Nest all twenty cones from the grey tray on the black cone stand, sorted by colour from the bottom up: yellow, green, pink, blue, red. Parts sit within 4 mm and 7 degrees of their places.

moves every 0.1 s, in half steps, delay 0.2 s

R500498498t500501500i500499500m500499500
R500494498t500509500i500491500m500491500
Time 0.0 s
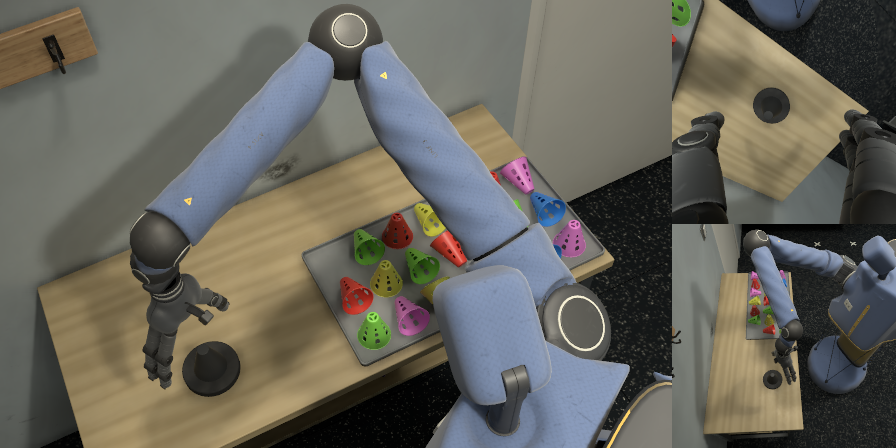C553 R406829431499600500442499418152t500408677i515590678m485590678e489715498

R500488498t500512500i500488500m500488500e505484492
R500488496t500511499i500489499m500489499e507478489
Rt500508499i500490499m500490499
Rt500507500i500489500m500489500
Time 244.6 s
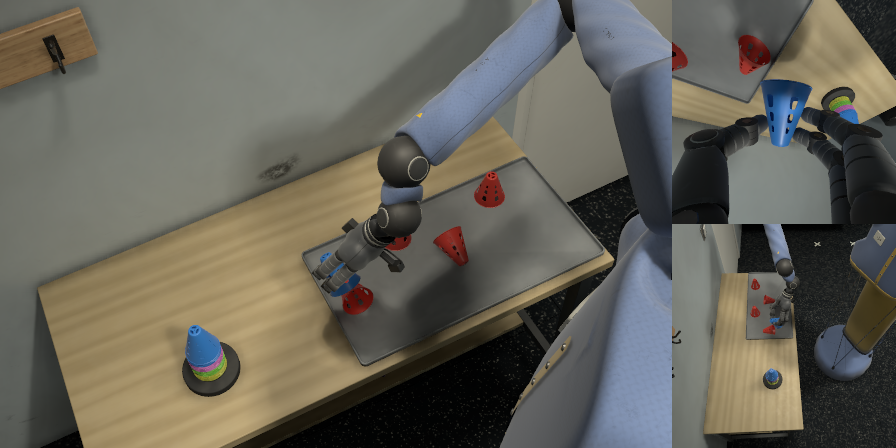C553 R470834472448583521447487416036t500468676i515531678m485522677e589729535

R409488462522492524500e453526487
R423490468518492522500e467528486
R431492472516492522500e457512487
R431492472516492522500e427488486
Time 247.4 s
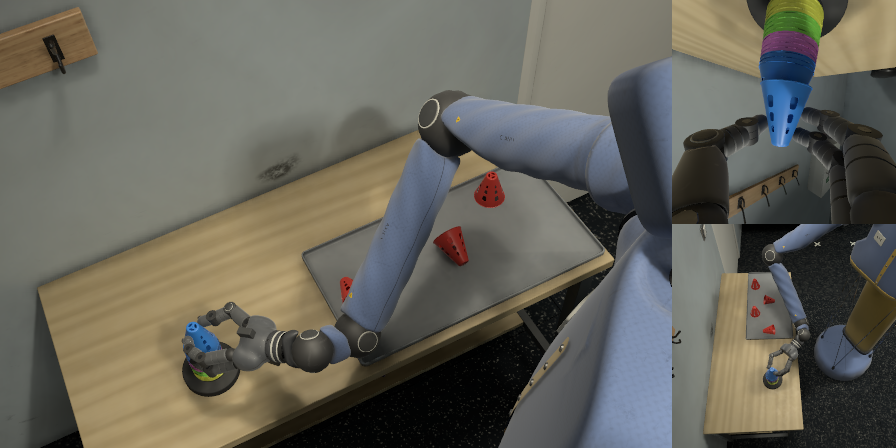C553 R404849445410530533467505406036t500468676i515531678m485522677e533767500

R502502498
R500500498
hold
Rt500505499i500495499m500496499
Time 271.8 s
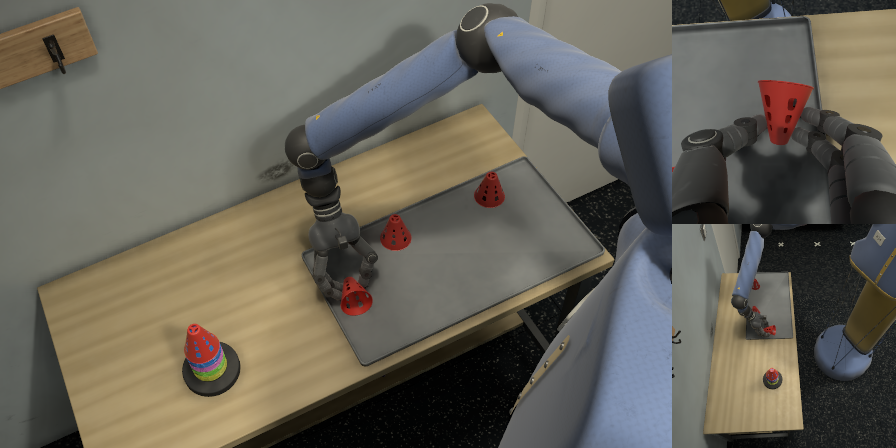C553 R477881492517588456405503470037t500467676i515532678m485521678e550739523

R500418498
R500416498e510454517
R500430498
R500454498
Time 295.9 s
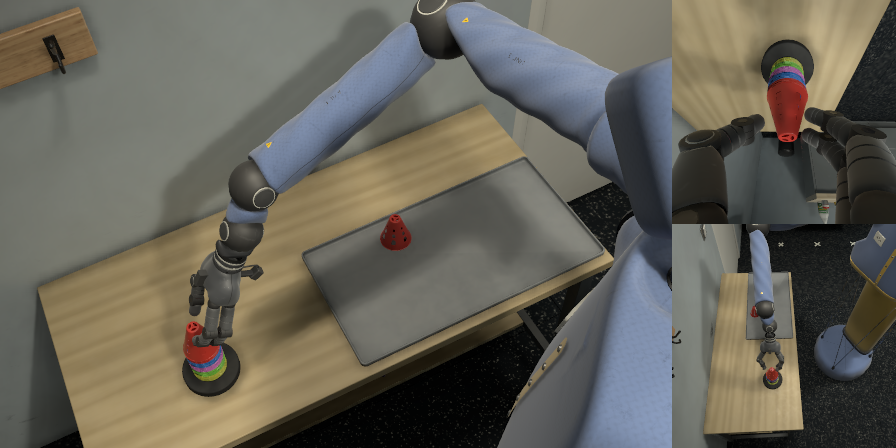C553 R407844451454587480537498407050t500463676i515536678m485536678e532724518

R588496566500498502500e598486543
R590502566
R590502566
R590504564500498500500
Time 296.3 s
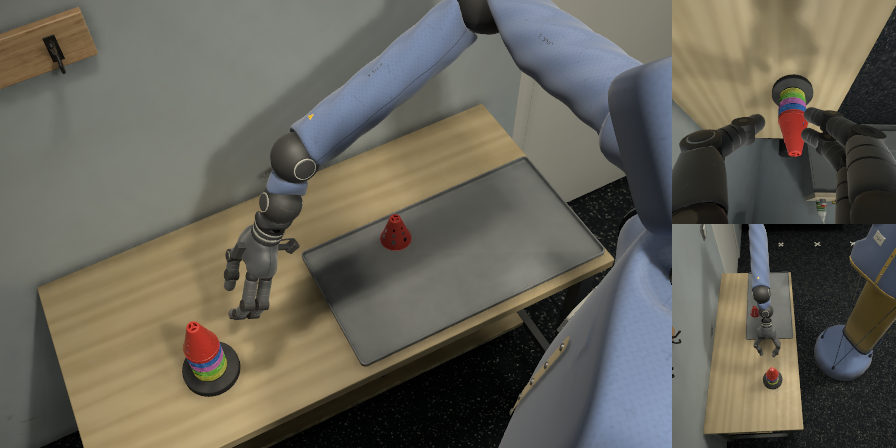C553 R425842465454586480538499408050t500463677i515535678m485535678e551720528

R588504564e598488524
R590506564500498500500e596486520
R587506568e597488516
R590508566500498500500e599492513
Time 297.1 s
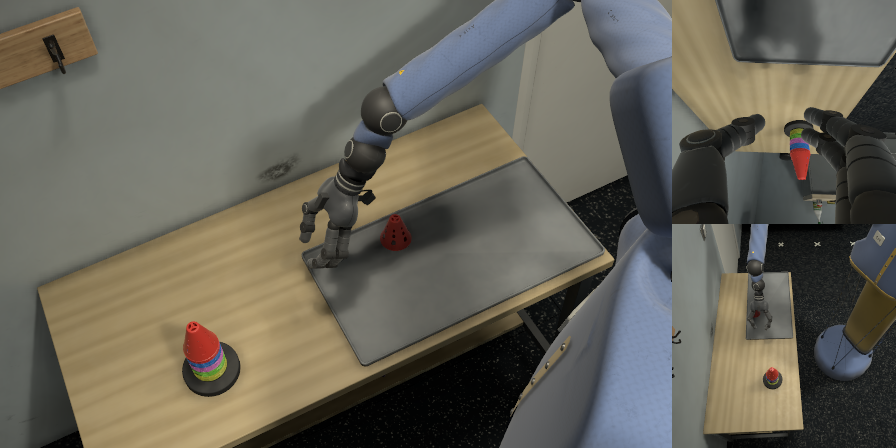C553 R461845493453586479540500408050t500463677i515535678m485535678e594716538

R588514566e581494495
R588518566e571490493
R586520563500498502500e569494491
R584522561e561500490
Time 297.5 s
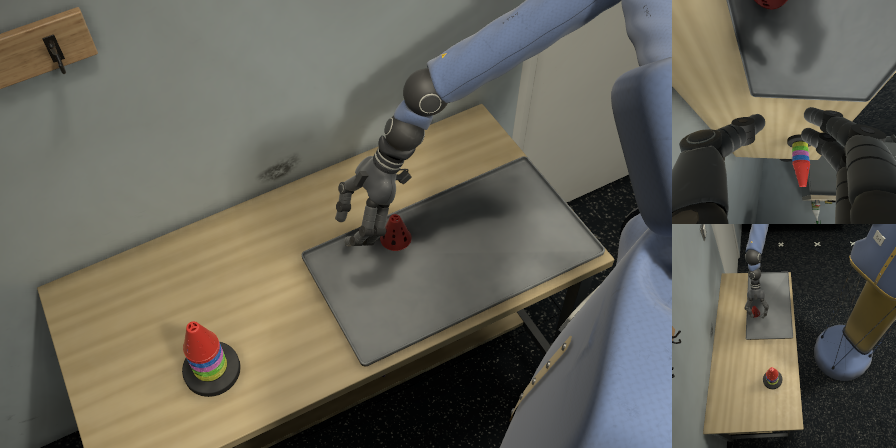C553 R482849510452585478541500409050t500463677i515535678m485535678e614714537

R580526559
R562526543
R541522529
R519510514
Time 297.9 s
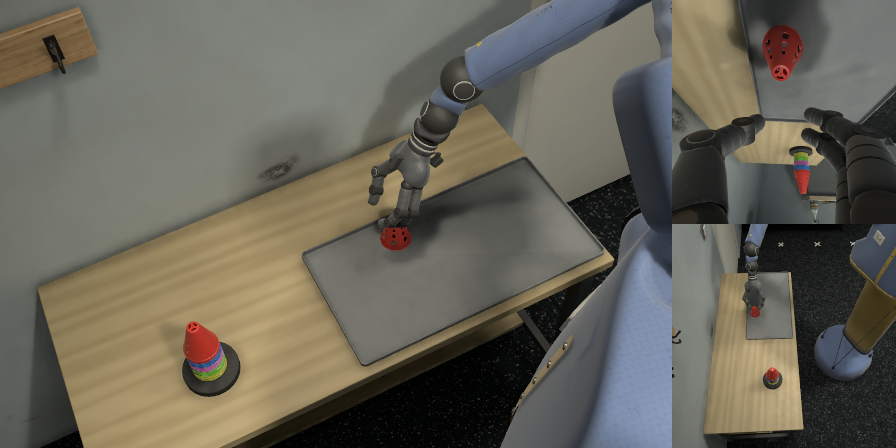C553 R500854524452585478542500409050t500463677i515535678m485535678e628713536

R506500503
hold
hold
hold
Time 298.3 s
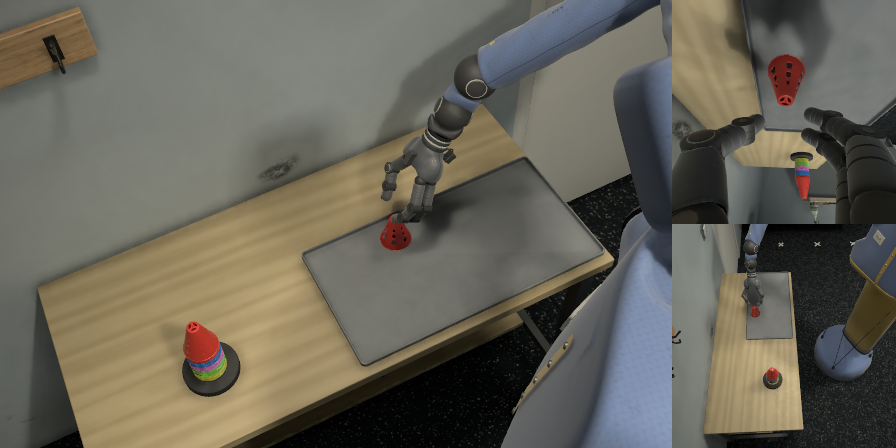C553 R505858528452585478542500409050t500463677i515535678m485535678e631714535

hold
R502520500
R504544502
R504554500
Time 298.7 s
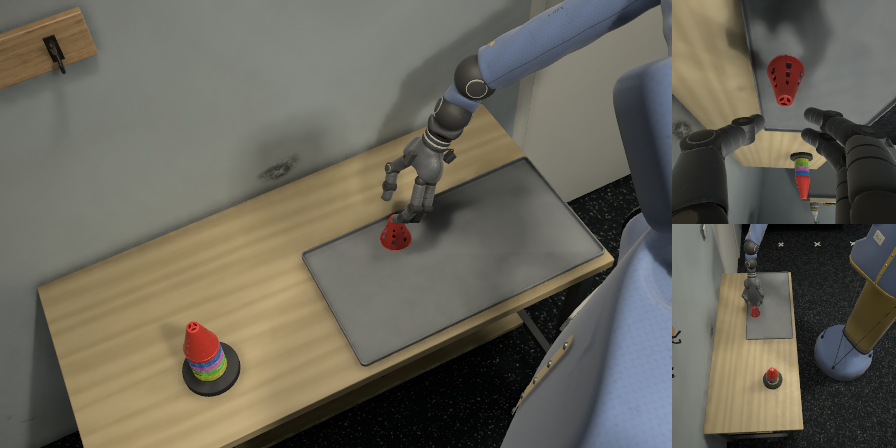C553 R506858528452585478542500409050t500463677i515535678m485535678e631714535

R502550500e470524503
R502546496
R500534498
R500518496
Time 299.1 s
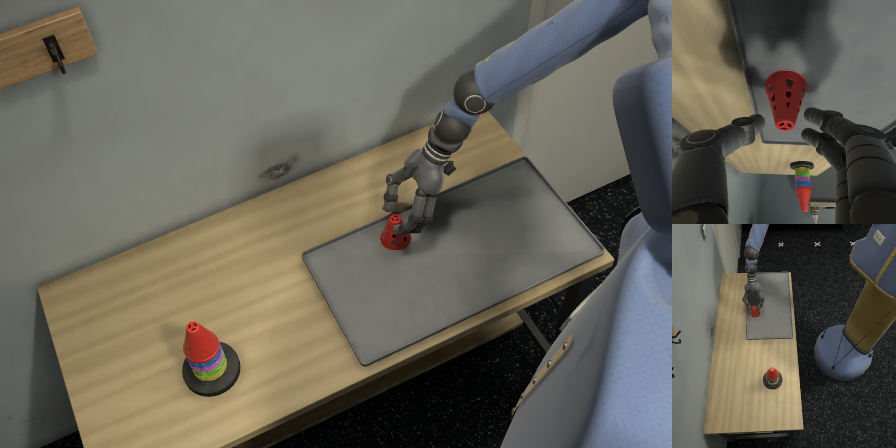C553 R506870529452585477542500409050t500463677i515535678m485535678e626718535

hold
hold
hold
hold
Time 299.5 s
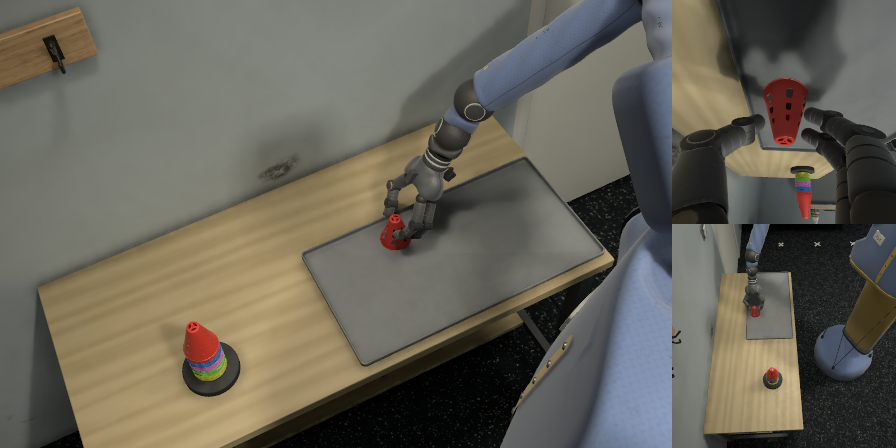C553 R506874529452585478542500409050t500463677i515535678m485535678e623721535

hold
Rt500505500i500495500m500496500
hold
Rt500505500m500496500
Rt500505500i500496500m500496500
Rt500505500i500496500m500496500
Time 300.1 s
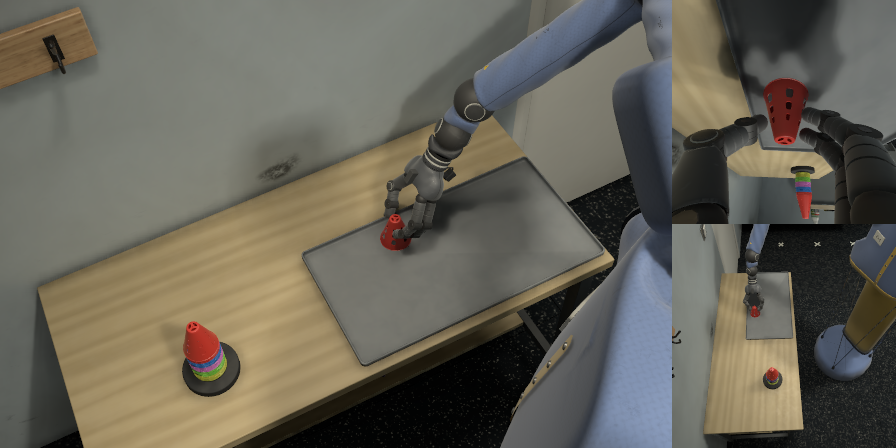C553 R506874529452585478542500409042t500467677i515531678m485532678e623721535

Rt500505500i500496500m500496500
Rt500500499i500501500m500496500
Rm500496500
Rm500496501
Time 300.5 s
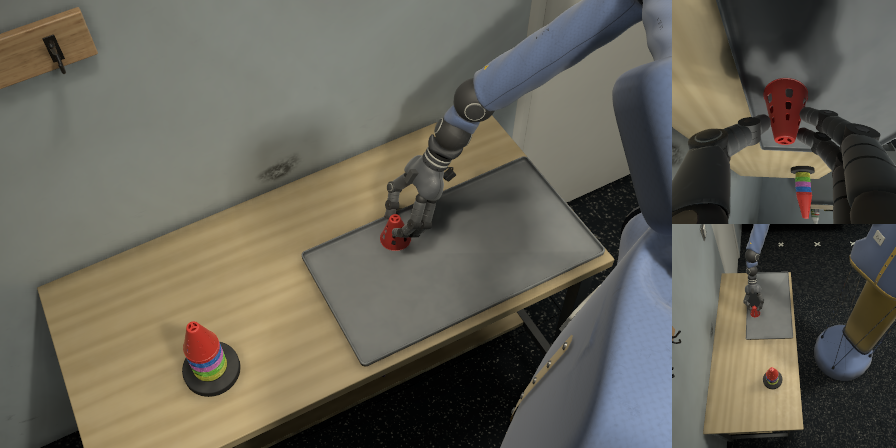C553 R506874529452585478542500409035t500471677i515530678m485528678e623721535

Rt500504500i500497500m500499500
Rt500508499i500495499m500498499
Rt500507499i500496499m500499499
R500490498i500496499m500498499
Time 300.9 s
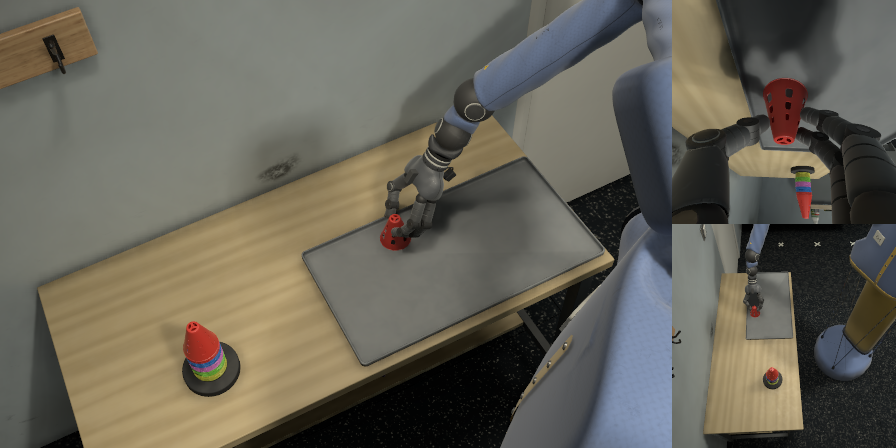C553 R506874529452585478542500409035t500471677i515530678m485526678e623721535

R500476498i500495499m500496499
R500458498t500506498m500495498
R500442498
R500430496t500507498i500494499
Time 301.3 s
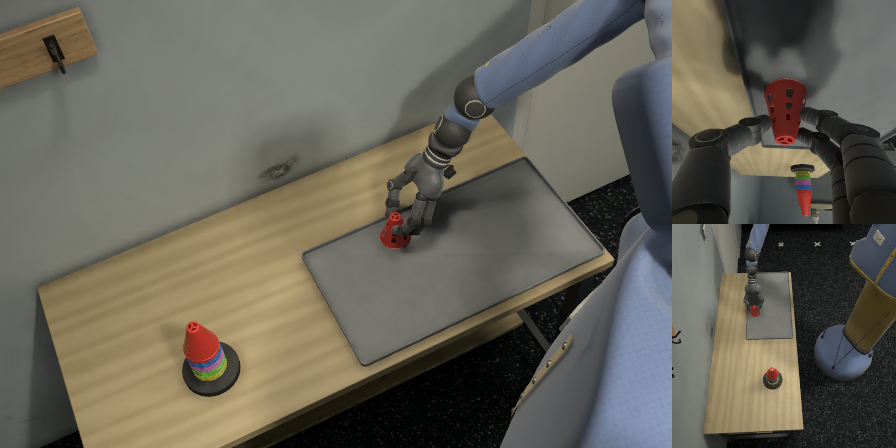C553 R506871529452585478542500409033t500472677i515530678m485526678e625720535

R500426498t500507498m500495499
R498434496t500508498i500493498m500494499e516472500
R498448498t500509498i500492498
R498466498t500508498i500493498
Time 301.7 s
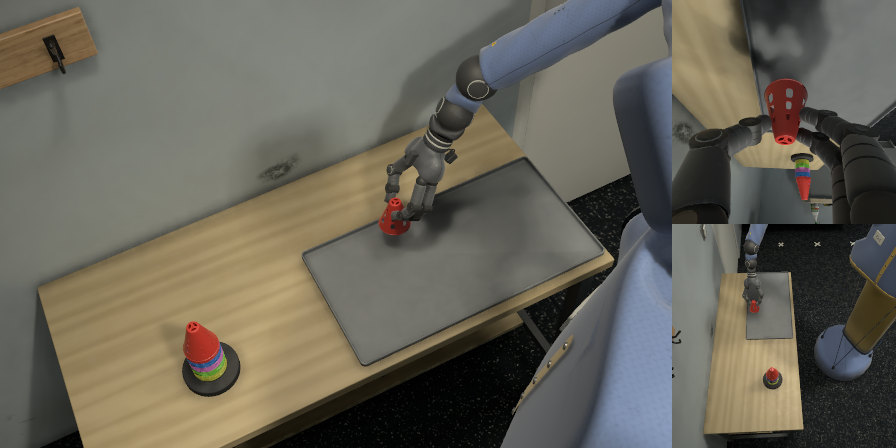C553 R506857529452585478542501409032t500473676i515529678m485526677e631714535

Rt500507498m500495499
Rt500506498i500494499m500496499
hold
hold
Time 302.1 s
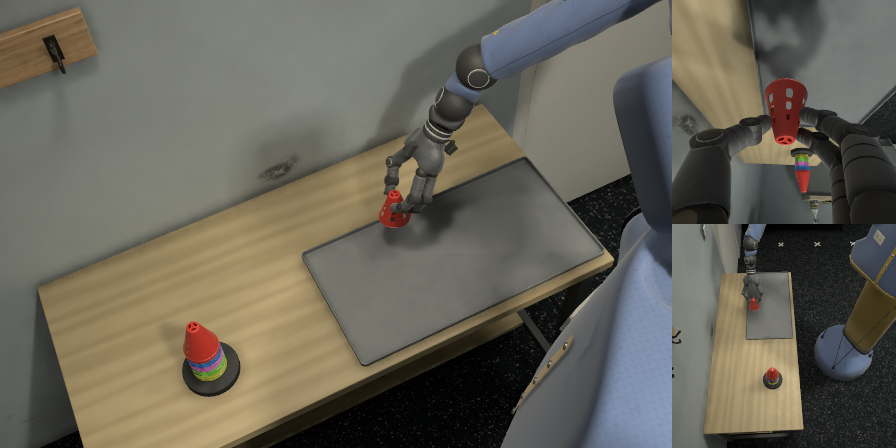C553 R506851529452585478542500409032t500473677i515529678m485525678e634711534

R484484484
R463472470
R443464454
R430462442
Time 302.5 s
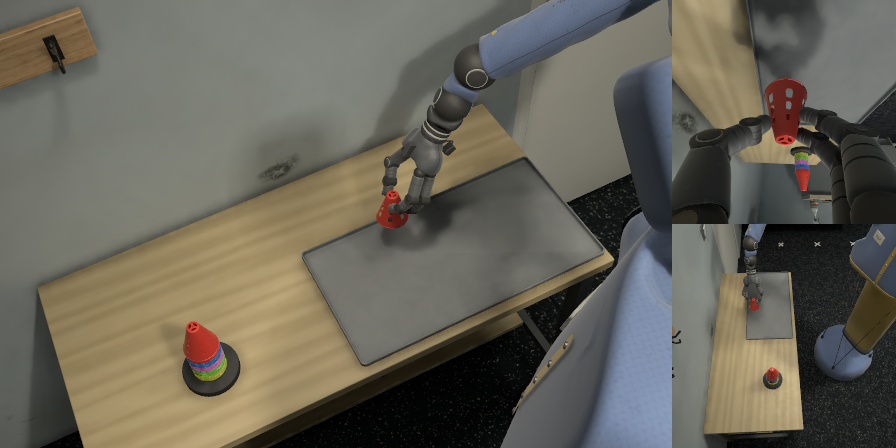C553 R504850527452585478542500409032t500473677i515529678m485525678e633711535

R422462437e440498512
R418462437500500498500e430494513
R420464437e430496511
R418464435e429500509
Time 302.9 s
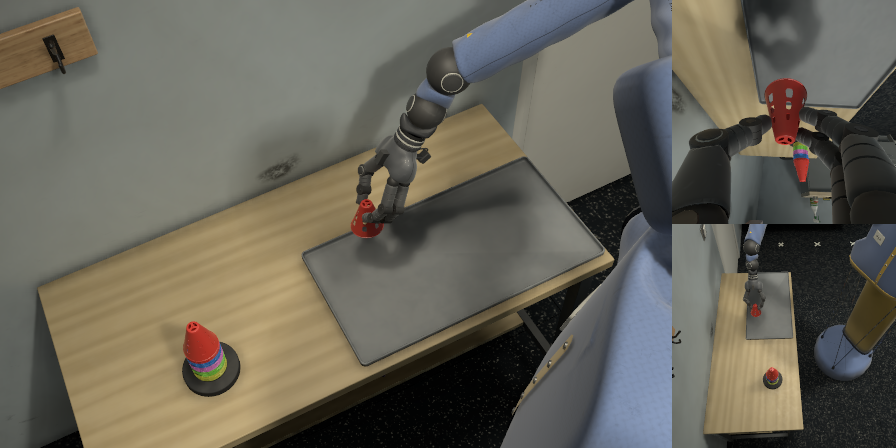C553 R491843517452585478542500409032t500473677i515529678m485525678e624710536

R420466435e427502506
R418466435e421502504
R418466435502500500500e417496503
R420470435
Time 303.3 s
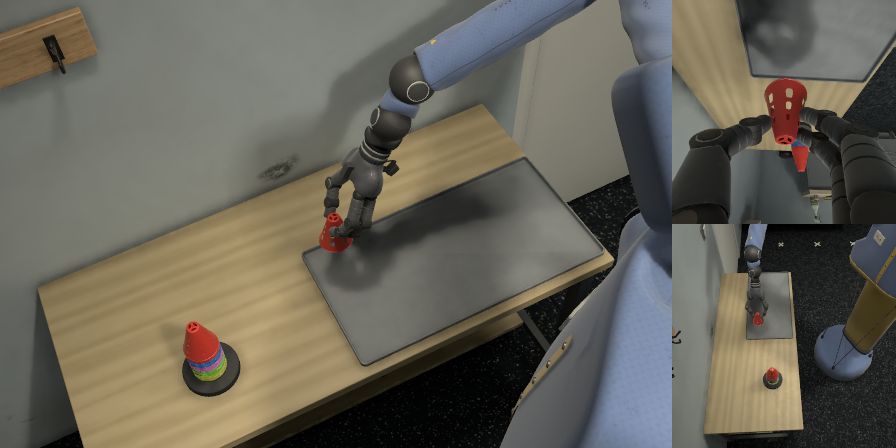C553 R471836502453585478542500409032t500473677i515529678m485525678e608709538

R418470435
R418468437500500498500
R418472435e407494490
R417472433e403492486
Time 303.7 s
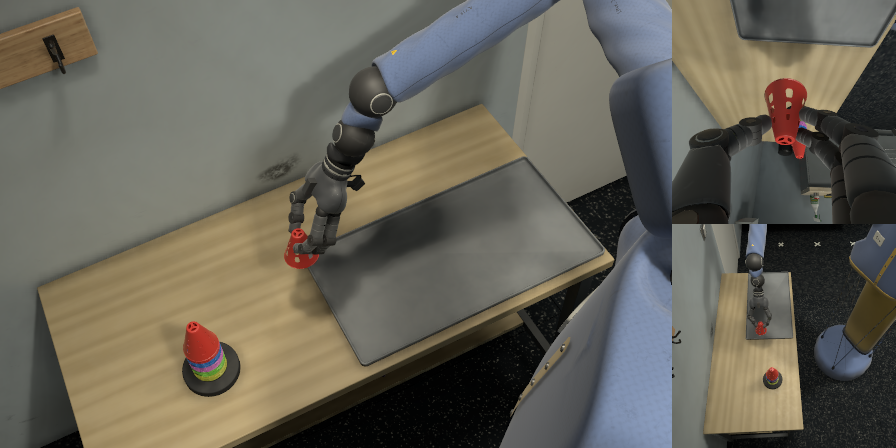C553 R454829488453586479542500409032t500473677i515529678m485525678e590709538

R417472433
R418478435
R418478435
R419480433e406498472
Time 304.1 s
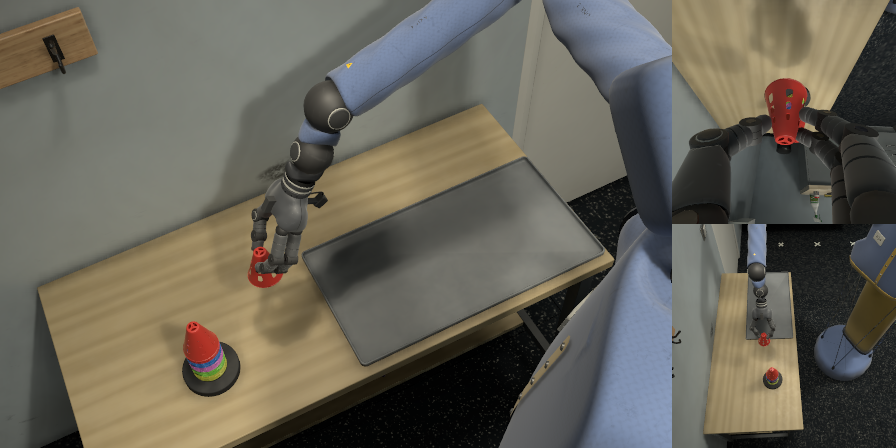C553 R436824474454586479542500409032t500473677i515529678m485525678e569708535

R416482435502500500500
R417486433
R421496433500502498500
R426504440e412510456
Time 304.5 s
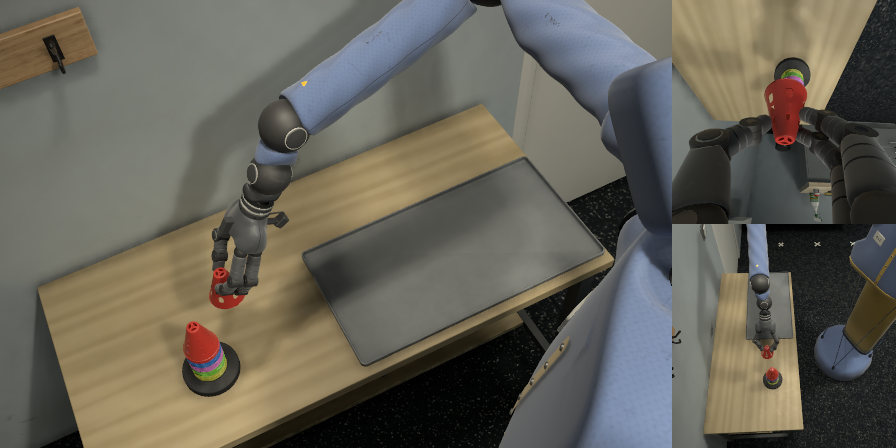C553 R418821460454586479542500409032t500473677i515529678m485525678e549707529

R443510454
R461510468
R484508482t500507498i500493498m500494498
Rt500506498i500494498m500495498
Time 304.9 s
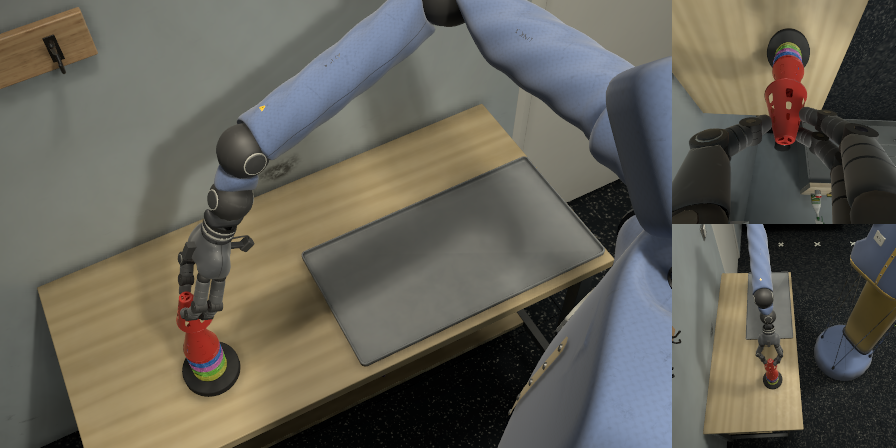C553 R404823449455587479541499409032t500473677i515529678m485525678e532709520

hold
Rm500496499
R498502496
R499520494
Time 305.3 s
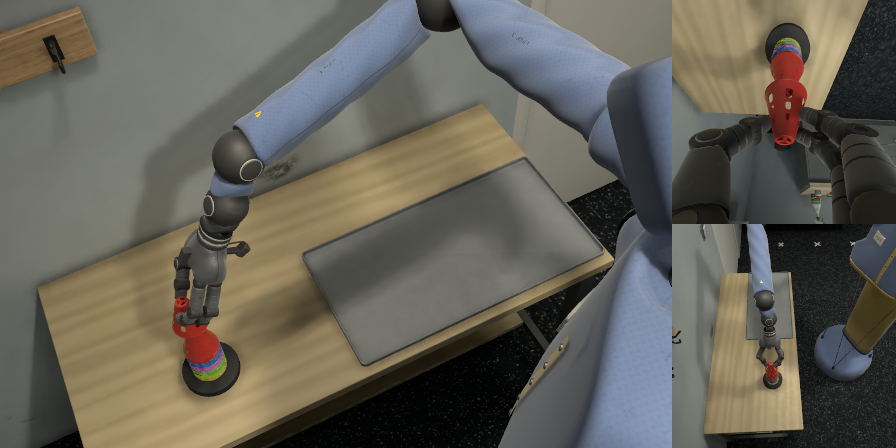C553 R403823448455587479541499409032t500473677i515528678m485525677e529710518

R501540494
R503560494
R502566496e493542489
R502558498502500502500e495532491
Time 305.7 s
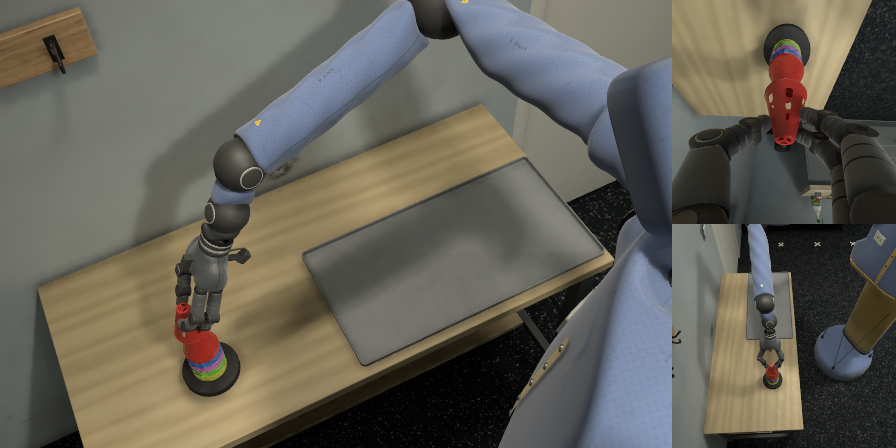C553 R402830447455587479541499409032t500473676i515528678m485525677e528714518

R502542498t500507498i500494498m500495499e499528494
R502532498t500506498m500496499
R502526496
R502514496500500500500
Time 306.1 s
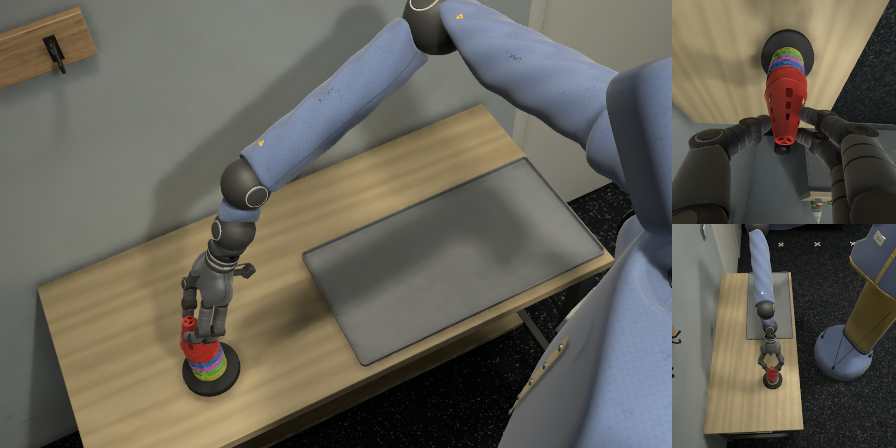C553 R403842448454587479541500409032t500473677i515528678m485525678e527720516

R500502498
hold
hold
Rt500505499i500496499m500497499
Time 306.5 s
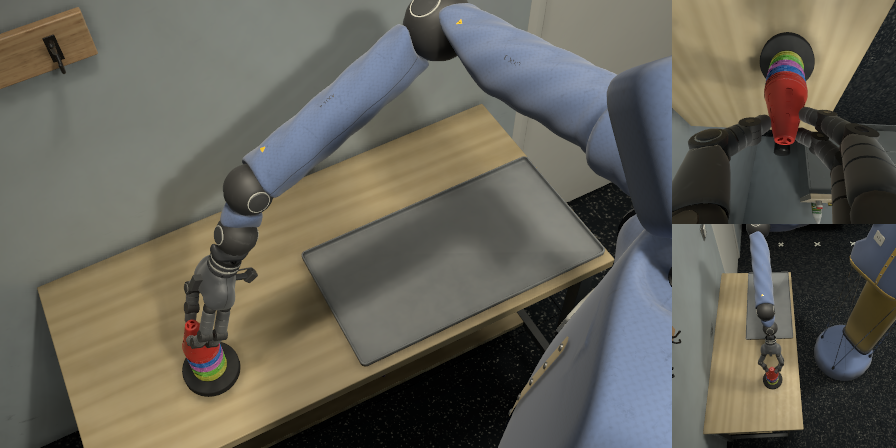C553 R403845448454587479541500409032t500472676i515528678m485525678e527723515

Rt500502500i500499500m500499500
Rt500499500i500501500m500501500
Rt500498500i500502500m500502500
Rt500497500i500503500m500503500
Rt500496500i500504500m500504500
Rt500492500i500507500m500509500
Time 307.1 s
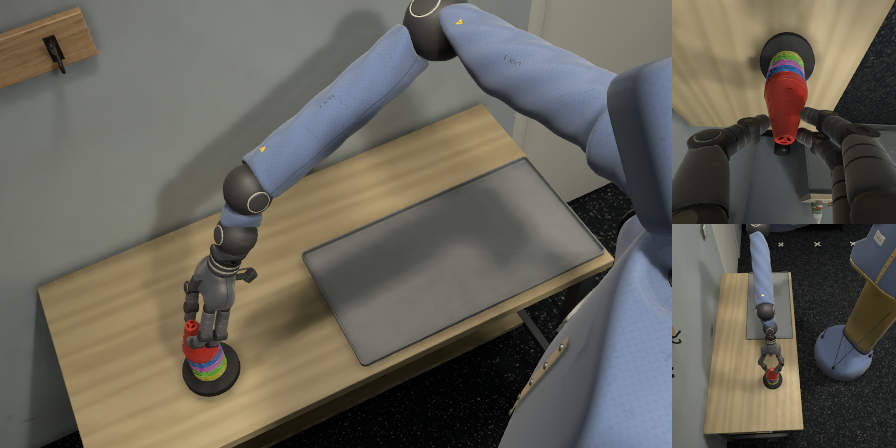C553 R403845448454587479541500409036t500470677i515530678m485527678e527723515

Ri500505500
Rm500506500
hold
hold
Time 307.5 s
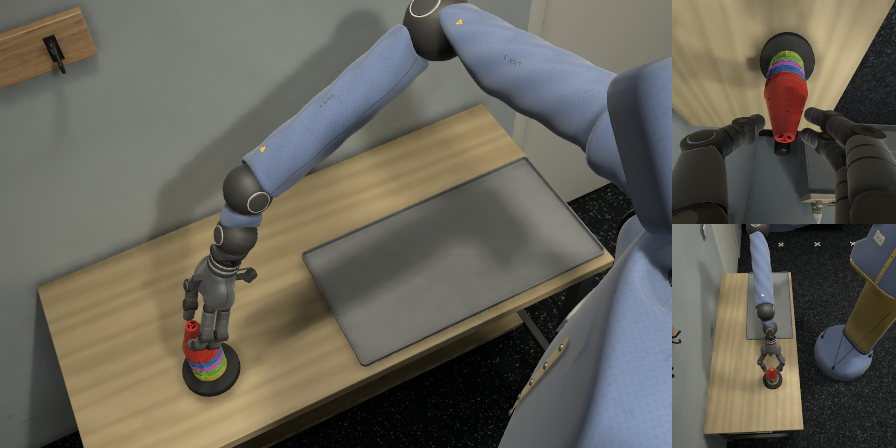C553 R403845448454587479541500409050t500463677i515536678m485535678e527723515

hold
R519482506t500492500i500508500m500508500
R539464514t500486500i500514500m500514500
R554444522
R562432525e558454538
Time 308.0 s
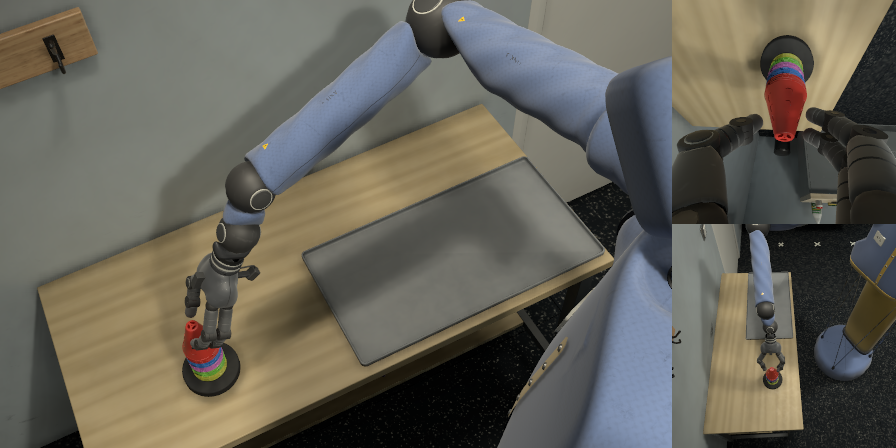C553 R405843449454587479541500409060t500458677i515540678m485540678e529723516

R567424527
R566420525
R566426525
R564432525
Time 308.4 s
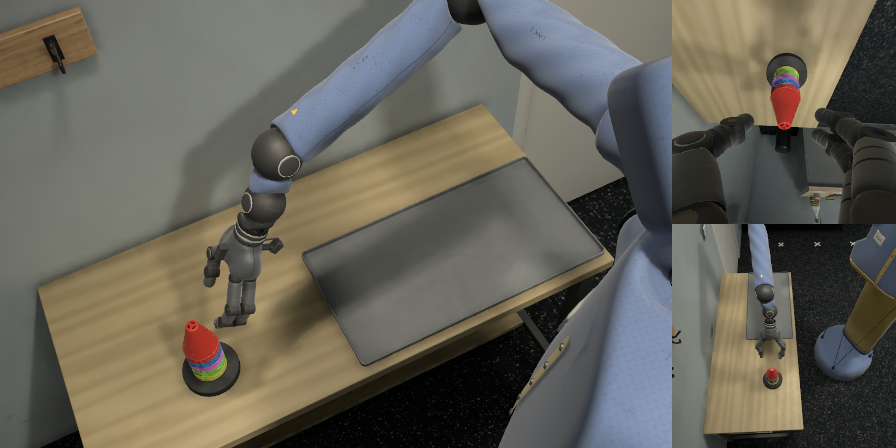C553 R419828455454586480541501409079t500448677i515550678m485550678e542713525

R550448519e556468522
R537466514e539476514
R517482506
R506492499
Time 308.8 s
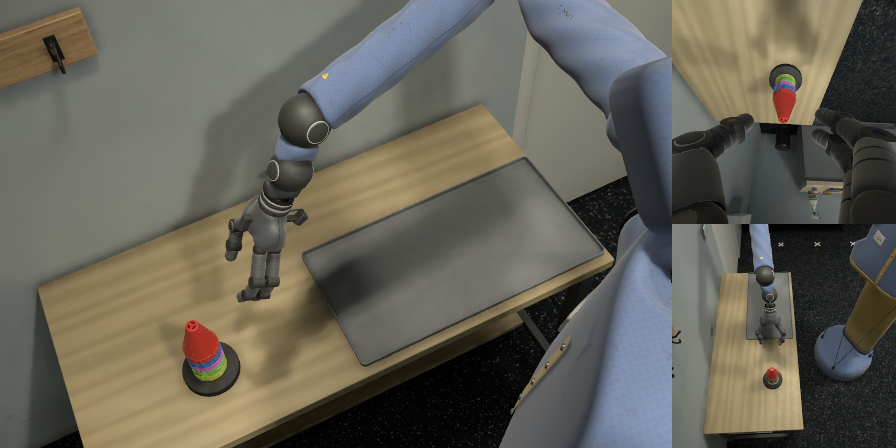C553 R431816460454586480541500409080t500448677i515550678m485550678e556705531

hold
hold
hold
hold
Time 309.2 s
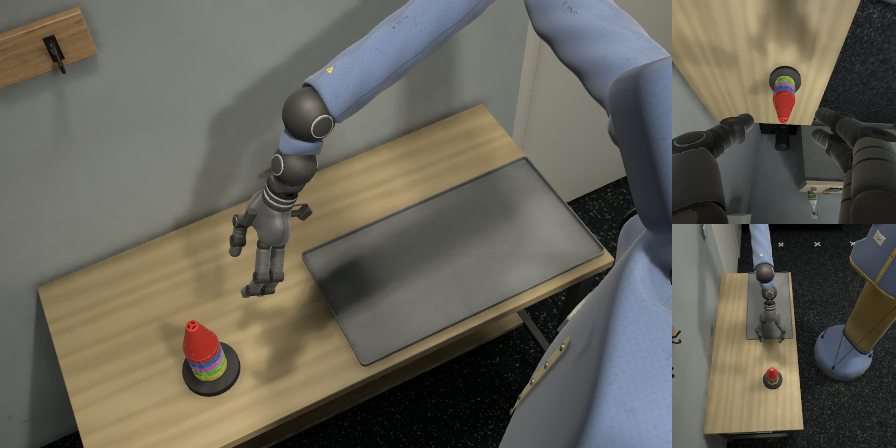C553 R432815461454587479541500409080t500448677i515550678m485550678e559703532

hold
hold
hold
hold
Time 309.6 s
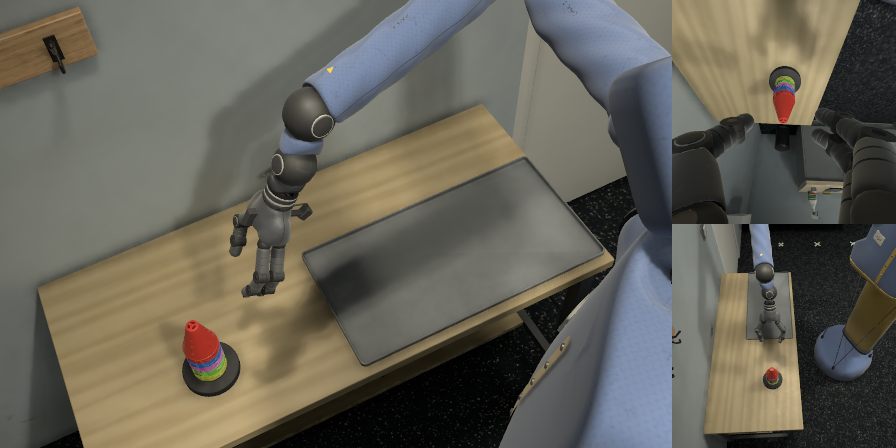C553 R432814461454587479541500409080t500448677i515550678m485550678e559703532

hold
hold
hold
hold
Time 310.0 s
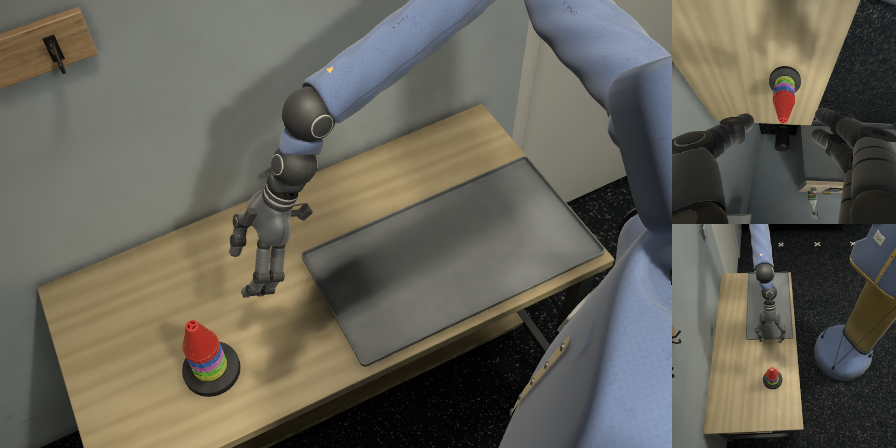C553 R432815461454587479541500409080t500448677i515550678m485550678e559703532

done
